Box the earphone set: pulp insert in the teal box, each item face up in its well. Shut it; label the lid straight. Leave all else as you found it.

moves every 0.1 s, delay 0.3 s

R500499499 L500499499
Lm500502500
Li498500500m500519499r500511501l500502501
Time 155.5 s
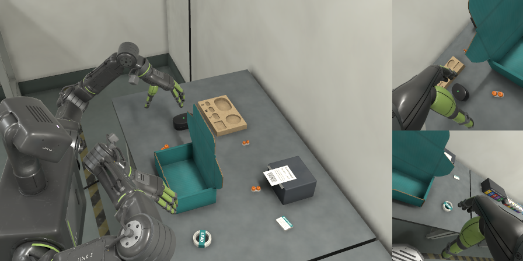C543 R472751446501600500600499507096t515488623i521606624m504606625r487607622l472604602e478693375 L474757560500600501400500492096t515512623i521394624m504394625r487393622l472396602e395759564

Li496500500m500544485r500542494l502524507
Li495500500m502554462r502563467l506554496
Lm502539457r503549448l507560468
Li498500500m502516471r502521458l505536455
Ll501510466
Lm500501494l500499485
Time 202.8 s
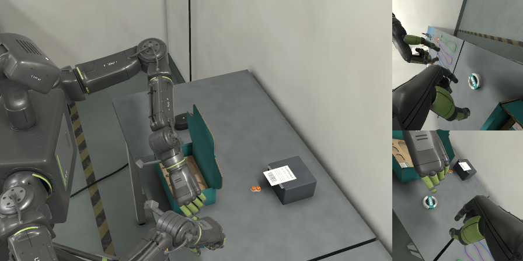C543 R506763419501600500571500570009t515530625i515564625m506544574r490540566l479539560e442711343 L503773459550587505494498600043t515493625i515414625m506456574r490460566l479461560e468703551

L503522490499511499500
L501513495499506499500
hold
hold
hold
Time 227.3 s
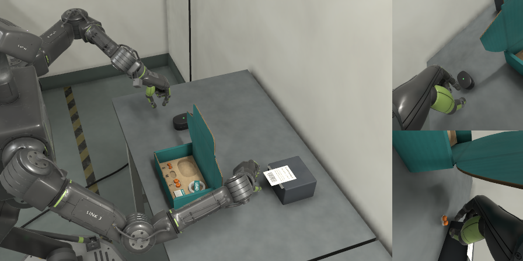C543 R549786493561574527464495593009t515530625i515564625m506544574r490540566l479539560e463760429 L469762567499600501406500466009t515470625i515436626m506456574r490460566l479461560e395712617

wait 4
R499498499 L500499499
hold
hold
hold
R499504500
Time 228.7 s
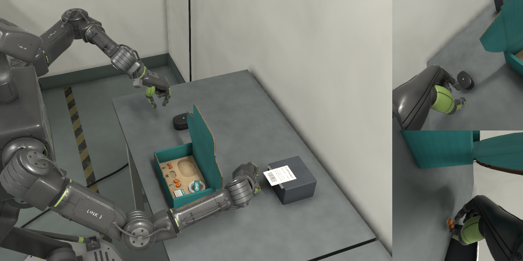C543 R549790495562573529462495592009t515530625i515564625m506544574r490540566l479539560e462761432 L469762567499600501406500466009t515470625i515436626m506456574r490460566l479461560e396712617

hold
Rt501507500i501495500
hold
Rt501507500i501494500
Rt501503499i500498499
Rt501507498i500494498m500500498r500500498l500500498
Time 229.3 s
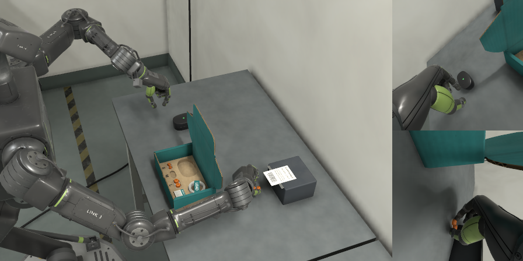C543 R549792495562573529462495592008t514531625i515563626m506544574r490540566l479539560e462762432 L469762567499600501406500466009t515470625i515436626m506456574r490460566l479461560e396712617

Rm500500497r500500497
R499497499m500500497r500500497l501500497
R500486495500502500500m500500497r500500497
R501475488500504500500m500500497l501501498
R502475473500509500500m500500497r500501498l500501498
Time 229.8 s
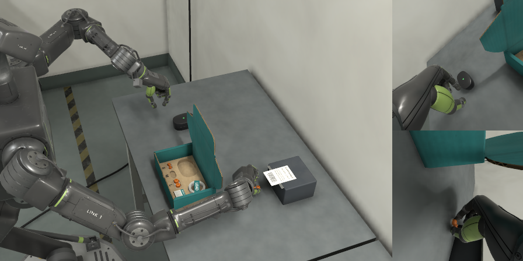C543 R549792495562573529462495592003t514534625i516560625m506544572r490540564l478539558e462762432 L469762567499600501406500466009t515470625i515436626m506456574r490460566l479461560e396712617

R504481458500515500500
R505484452500517499500
R505484451500517499500
R505484452500517500500
R504485453500517500500
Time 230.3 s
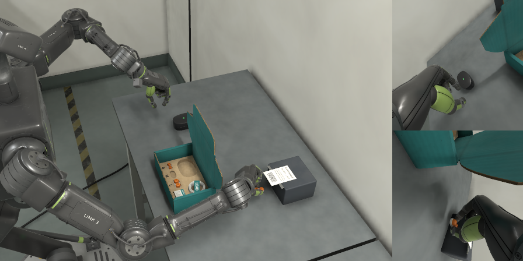C543 R550783483565573520475496597003t514534625i516560625m506544569r490541561l479540555e460762423 L469762567499600501406500466009t515470625i515436626m506456574r490460566l479461560e396712617

R497488457500517500500
R487493463500517500500
R471502479500515500500
R457511495500513500500e464521483
R450516504500511500500e461525490
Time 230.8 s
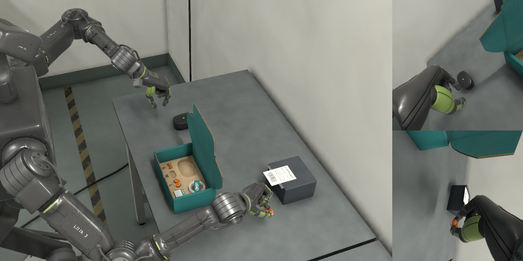C543 R552775454569572495511496599003t514534625i516560625m506544568r490541561l479540555e451763405 L469762567499600501406500466009t515470625i515436626m506456574r490460566l479461560e396712617

R450516507500510500500e461524495
R450517508500509500500e461523499
R453517507500508500500t501507498r500500499e461521502
R464519501500505500500t501508498i501494499m500500499r500501499l500500499
R477520496i501494498r500501498
